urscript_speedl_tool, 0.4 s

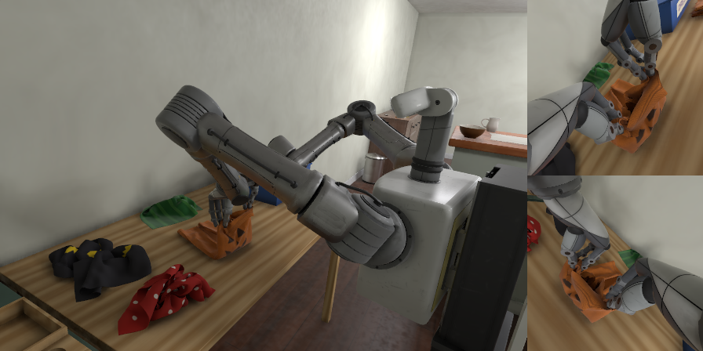R -23 483 1156, 5 100 -5, -96 6 26, 0, tips 17 44 135, 26 56 136, 9 59 136, -11 51 132. L -96 516 1065, 5 100 -4, 47 -6 -88, 0, tips 17 -41 134, 26 -55 136, 9 -55 136, -11 -51 131. Base. Camera 1426, 2 31 95, 100 -7 0

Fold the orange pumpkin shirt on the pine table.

speedl(in_tool([-0.018, 0.039, -0.005, 0.02, 0.01, 0.00]), a=5) # right
rq_move(255) # right
set_thumb([0.000, 0.000, 0.000]) # right
set_index([0.000, 0.000, 0.000]) # right
set_middle([0.000, 0.000, 0.000]) # right
set_ring([0.000, 0.000, 0.000]) # right
speedl(in_tool([-0.014, -0.035, -0.005, -0.02, 0.03, 0.01]), a=5) # left
rq_move(255) # left
set_thumb([0.000, 0.000, 0.000]) # left
set_index([0.000, 0.000, 0.000]) # left
set_middle([0.000, 0.000, 0.000]) # left
set_ring([0.000, 0.000, 0.000]) # left
set_base([0.000, 0.000, 0.000])
